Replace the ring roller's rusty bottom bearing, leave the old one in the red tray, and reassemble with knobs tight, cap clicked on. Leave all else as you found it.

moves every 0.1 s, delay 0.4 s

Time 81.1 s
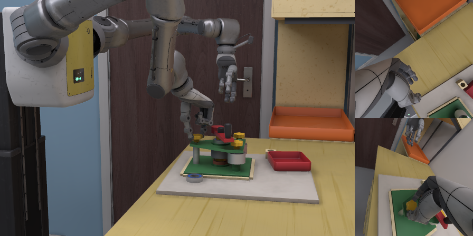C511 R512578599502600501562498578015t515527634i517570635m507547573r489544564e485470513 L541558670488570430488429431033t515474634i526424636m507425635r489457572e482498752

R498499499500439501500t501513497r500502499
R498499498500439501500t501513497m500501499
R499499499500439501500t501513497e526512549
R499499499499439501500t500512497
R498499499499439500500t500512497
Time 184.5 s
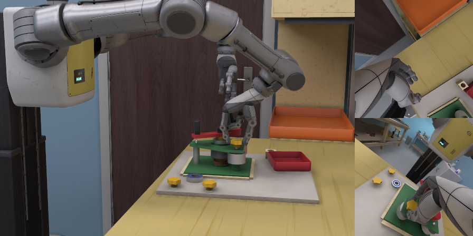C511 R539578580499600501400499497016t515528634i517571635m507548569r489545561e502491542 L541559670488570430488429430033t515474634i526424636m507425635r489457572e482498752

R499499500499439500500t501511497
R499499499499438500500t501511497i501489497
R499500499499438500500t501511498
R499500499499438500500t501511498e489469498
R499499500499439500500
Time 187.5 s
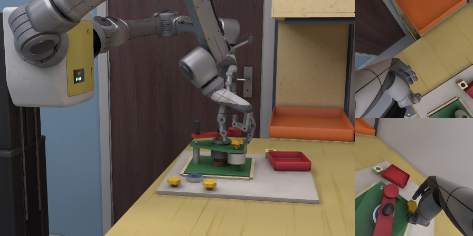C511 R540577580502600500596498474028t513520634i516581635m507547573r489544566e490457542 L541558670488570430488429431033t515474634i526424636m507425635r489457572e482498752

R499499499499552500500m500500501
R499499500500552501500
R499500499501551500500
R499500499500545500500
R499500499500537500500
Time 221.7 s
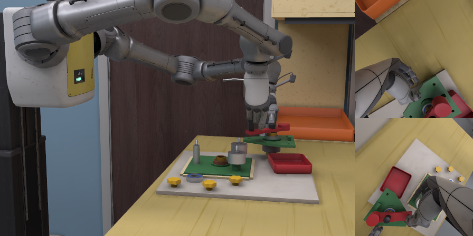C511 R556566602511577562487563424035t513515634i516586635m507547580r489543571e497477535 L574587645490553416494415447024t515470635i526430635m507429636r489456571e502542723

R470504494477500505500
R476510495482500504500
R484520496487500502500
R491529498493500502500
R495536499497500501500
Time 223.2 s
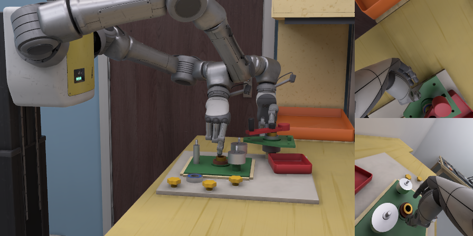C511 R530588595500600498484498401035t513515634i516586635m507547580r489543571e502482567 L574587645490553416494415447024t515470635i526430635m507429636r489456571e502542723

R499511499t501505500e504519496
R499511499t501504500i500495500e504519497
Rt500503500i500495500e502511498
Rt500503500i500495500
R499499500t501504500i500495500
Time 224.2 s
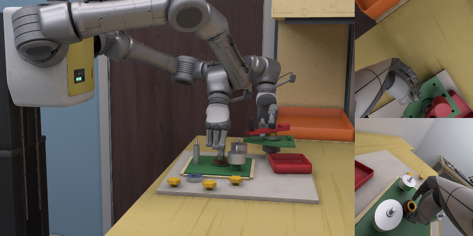C511 R530592595500600498484498401020t514525634i516575635m507547580r489543571e503488565 L574587645490553416494415447024t515470635i526430635m507429636r489456571e502542723

Rt500505498i501494498m500500499r500500499
Rt501511497i502489497m500500496r500500497
Rt501515496i502485496
R499498499t501514496i502487496m500500496r500500497
R498495499t501514497i502487496m500500497r500500497
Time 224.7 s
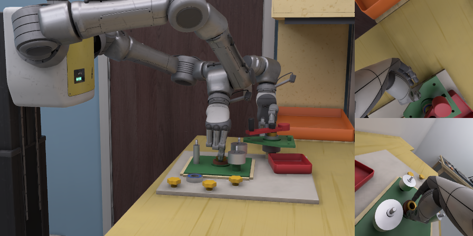C511 R530592595500600498484498401015t515528634i516571636m507547580r489543571e503488565 L574587645490553416494415447024t515470635i526430635m507429636r489456571e502542723

R497491498t501514497m500500497r500500497
R493490494t501514497m500500497r500500497
R488491488t501514496m500500497r500501497
R481495480t501514496m500500497r500501497
R476498475t501514496m500500497r500501497
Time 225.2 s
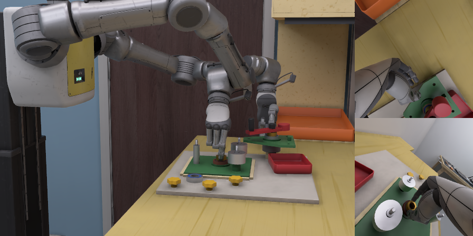C511 R530591595500600498484498401013t515529634i517570635m507547574r489543566e503486565 L574587645490553416494415447024t515470635i526430635m507429636r489456571e502542723

R476501475t501514497m500500497
R480504479t501514497i501486496m500501497r500501498
R486510487t501514497
R493514493t501514496r500502499
R497514498t501514496
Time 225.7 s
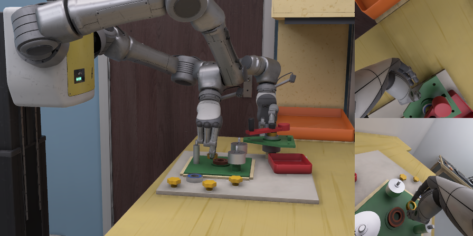C511 R521589585500600498484499401013t515529634i517570635m507547570r489545562e501481556 L574587645490553416494415447024t515470635i526430635m507429636r489456571e502542723

R498510499t501514496
R499505499t501514496
R499501499t501514497
Rt501514497
Rt501514497
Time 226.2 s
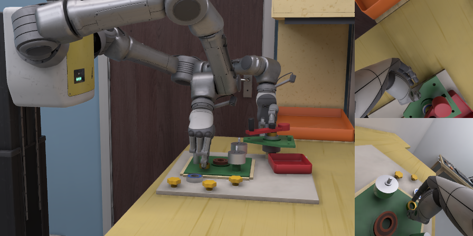C511 R518595582500600498484498401014t515529634i516570635m507548568r489547560e502484554 L574587645490553416494415447024t515470635i526430635m507429636r489456571e502542723

Rt501510497i502490497
R499499499500499500500t500504499i500496499
Rt500499500i500501500
hold
R499498500t500499500i500501500
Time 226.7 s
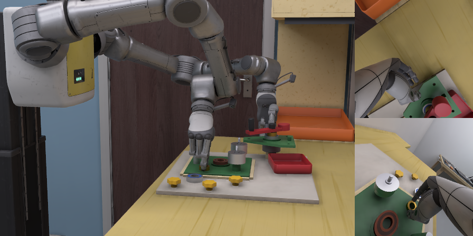C511 R518596581500600498484498401014t515529634i516570635m507548568r489547560e502485554 L574587645490553416494415447024t515470635i526430635m507429636r489456571e502542723

R499494500500501500500
R499488500t500497500i500503500
R501482502t499494500i500507500m500499504r500499503
R505479506t499491500i500510500m500498507r500499506
R514486515t498490500i500511500m499499509r500499506
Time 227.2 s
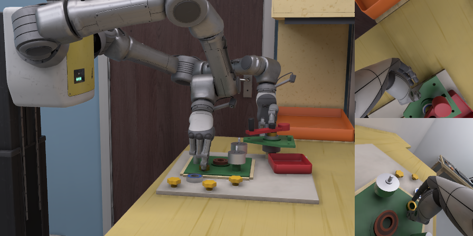C511 R518595582500600498484498401017t515527634i516572635m507548568r489547560e502484554 L574587645490553416494415447024t515470635i526430635m507429636r489456571e502542723

R522493523i500508500m499500507r500499506
R524499526m500501505r500498505
R521502522
R513510514m500500502r500499502
R505517506
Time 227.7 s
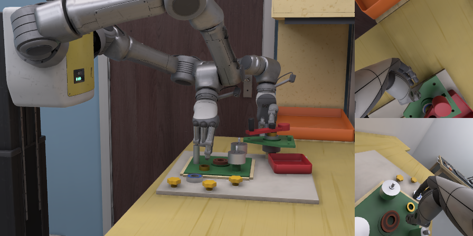C511 R523588588499600498484498401034t513516634i516585635m507547577r489545567e502482558 L574587645490553416494415447024t515470635i526430635m507429636r489456571e502542723

R501518501
R499513499e501509505
R499506498
R499501499
hold
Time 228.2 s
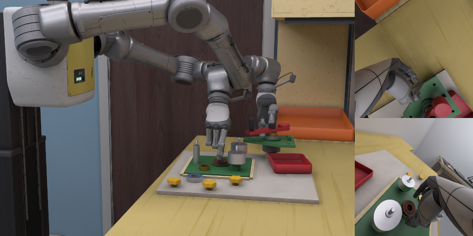C511 R530594595499600498484498401036t513515634i516587635m507547580r489543571e503490565 L574587645490553416494415447024t515470635i526430635m507429636r489456571e502542723

hold
R498500499500499500500t500501500i500498500
Rt500504500i500495500
R498500499
Ri500495500
Rt500498500i500495500
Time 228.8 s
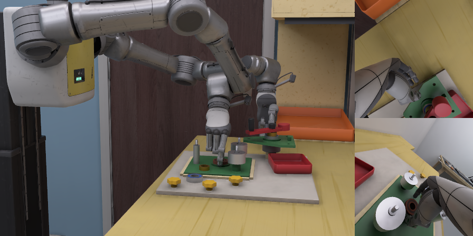C511 R530596595499600498484498401036t513515634i516586635m507547580r489543571e503490566 L574587645490553416494415447024t515470635i526430635m507429636r489456571e502542723

R499499499500501499500i500495500
Ri500495500
Rt501508499i501493499m500500499
Rt501510499i501492499m500500498r500500498
Rt501509499m500500497
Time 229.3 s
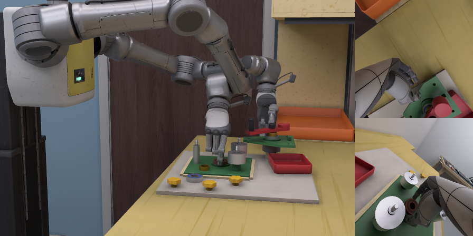C511 R530596595500600498484498401032t513515634i516580636m507547580r489543571e503490566 L574587645490553416494415447024t515470635i526430635m507429636r489456571e502542723

Rt500508499i500493499r500500498
Rt501509499i501491498m500500498r500501498
Rt501510499i501490498m500500498
Rt500512499i501488498r500501498
R499498499t500513498i501488497
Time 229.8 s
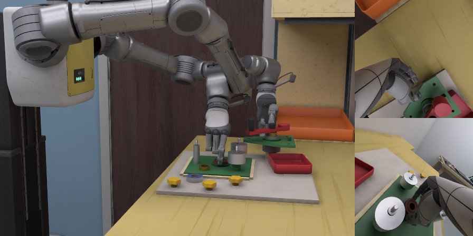C511 R530596595500600498484498401026t513519634i517576635m507547577r489543569e503490566 L574587645490553416494415447024t515470635i526430635m507429636r489456571e502542723

R499496499t501515498i502486497m500500499
R499494499t501516497i502484496r500500499
R499492499t501517497i502483496m500500498
R498489500t501519496i502482495r500500499
R498486500t501520496i502481495r500500499
R498478500t501521496i502480495m500501499r500500499
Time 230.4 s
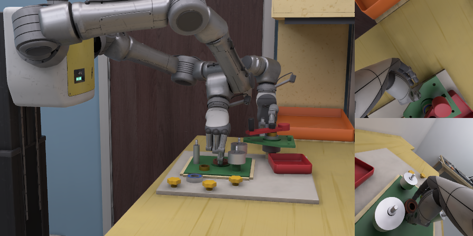C511 R530595595500600498484498401025t514520634i517575635m507547575r489545566e503489566 L574587645490553416494415447024t515470635i526430635m507429636r489456571e502542723

R499470500t501522495i503479494r500500499
R498465500t501523495i503478494
R498464499t502524494i504477493m500500499r500500499
R498473500t502525494i504476492
R499482499500500501500t502526494i504474492m500500499r500501499
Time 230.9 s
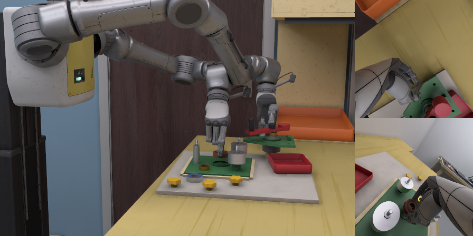C511 R530586595500600498484498401025t514521634i516575635m507548573r489545565e502483564 L574587645490553416494415447024t515470635i526430635m507429636r489456571e502542723

R499492500t502527493i503473491m500500499r500501499
Rt502528493i503473491
Rt502529492i504472490m500500499r500500499
Rt502530492i504471490r500500499
Rt502531491i503470489m500500499
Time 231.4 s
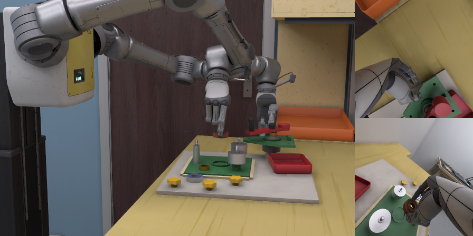C511 R530574595500600498484498401024t514521634i517575635m507548571r489546563e500475562 L574587645490553416494415447024t515470635i526430635m507429636r489456571e502542723

Rt502532490i503468488r500500499
R501498499500499500500t502532491i505469489m500501498r500501499
R505498498500496500500t502529492i505471490r500501498
R513498498500492500500t502528493i505473491
R523498498500487499500t501526493i504475492m500500499
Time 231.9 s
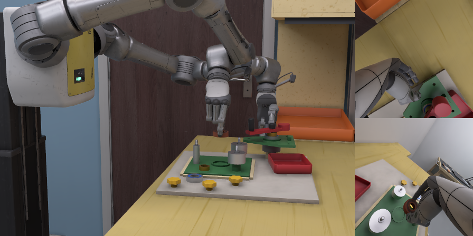C511 R530574595500600498484498401024t514521634i516575635m507548570r489546562e500475562 L574587645490553416494415447024t515470635i526430635m507429636r489456571e502542723

R534499497500480499500t501525494
R545499496501474499500t501524494i503476493
R554499495501469500500t501524494i504477493
R560498495500466499500t500524494e502508500
R560499495500465498500t500523495e503510499
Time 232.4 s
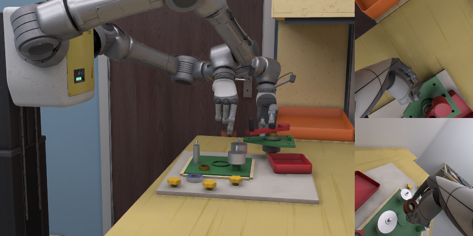C511 R539574595500600498503498400025t514521634i516575635m507549568r489547560e500475563 L574587645490553416494415447024t515470635i526430635m507429636r489456571e502542723

R556500495500468498500t500522495i503477493
R546505495500473498500t500522495
R534515496501480498500t500523495
R521528497501487498500t500523495
R510538498500493498500t500523495
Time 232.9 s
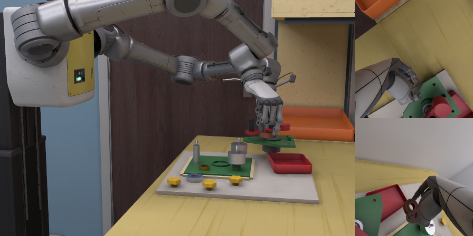C511 R569574593500600498557498418025t514521634i516575635m507549568r489547560e501480562 L574587645490553416494415447024t515470635i526430635m507429636r489456571e502542723

R502539500t500523495
R499532500t500523495
R498522499501500499500t500523495
R498515499t500523495
R498508499t500523495
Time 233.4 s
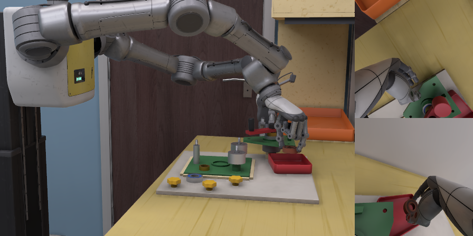C511 R580589593501600498573498432025t514521634i516575635m507549568r489547560e504493562 L574587645490553416494415447024t515470635i526430635m507429636r489456571e502542723

Rt500523495
R499499499t500523495
Rt499523495
Rt499523495
Rt499512498i502489497
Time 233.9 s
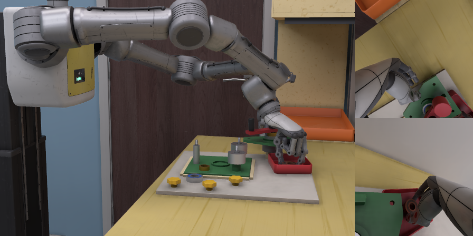C511 R580597593502600499573498432025t514521634i516575635m507549568r489547560e504499563 L574587645490553416494415447024t515470635i526430635m507429636r489456571e502542723

R498499499500499500500t500501500i500500501
Rt500499500i500501500
R499499499500500500500
R499499499500501500500t500499500i500500499
Ri500501500
R498495500t499496500i500505500m500500501r500500501
R498490500t499493499i500510500m500499506r500498505
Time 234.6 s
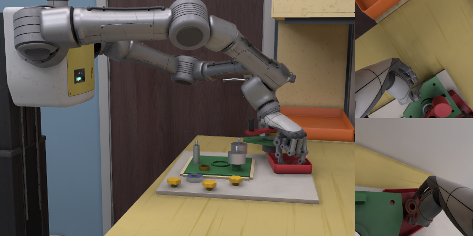C511 R580597593502600499573498432028t513519634i516577636m507549568r489547560e504499563 L574587645490553416494415447024t515470635i526430635m507429636r489456571e502542723

R498480499t499492500i500511500m500498508r500497507
R498469499t498492500i500511500m500498508r500497507
R494459497500499500500t499496500m500500506r500499506
R486455495500497500500t500499500m500501504
R473459489500495500500
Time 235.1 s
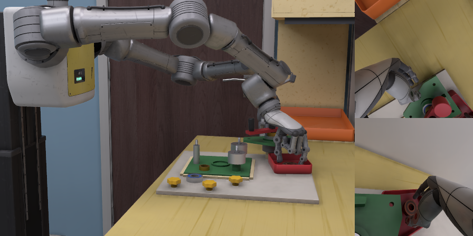C511 R580594593502600499573498432039t512512634i516586635m507547573r489544565e504496563 L574587645490553416494415447024t515470635i526430635m507429636r489456571e502542723

R459471484500492501500r500500501
R448484479500490501500m500500501e484460469
R440494477500488501500e482463469
R435499476500487501500
R433500475500487501500
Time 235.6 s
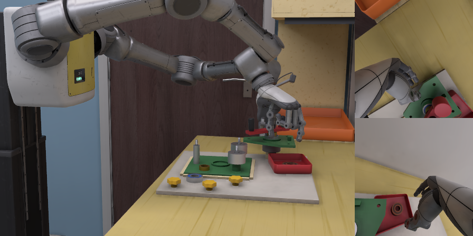C511 R570574589503600499578497437046t512509634i516593635m507547579r489543571e500475552 L574587645490553416494415447024t515470635i526430635m507429636r489456571e502542723

R433500474500487501500
R434501475500487501500
R436503476499487502500
R440506478499488502500
R451514482500490501500e494505481
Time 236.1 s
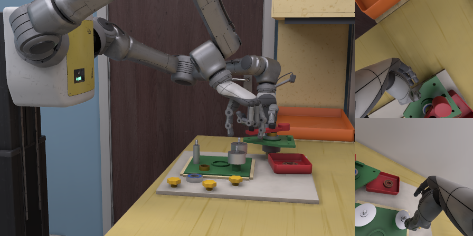C511 R539572576504600500590497456045t512509634i516593635m507547580r489543571e489458535 L574587645490553416494415447024t515470635i526430635m507429636r489456571e502542723

R466524487500493501500
R481532493
R492538497
R498534499
R499524500
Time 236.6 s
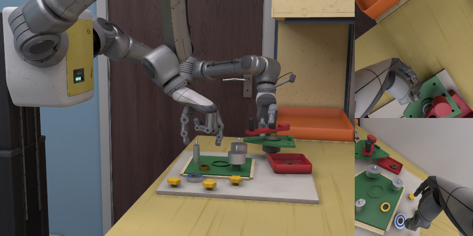C511 R513578566503600500597497475045t512509634i516593635m507547580r489543571e485458523 L574587645490553416494415447024t515470635i526430635m507429636r489456571e502542723

R498512500
R498504500
hold
hold
hold
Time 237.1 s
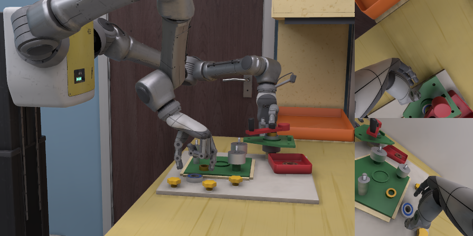C511 R511593565502600500597498475045t512509634i516593635m507547580r489543571e492472524 L574587645490553416494415447024t515470635i526430635m507429636r489456571e502542723

hold
hold
R499500500
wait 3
R499504499t500501500i500497500
R499509499t500503500i500495500
R499512498
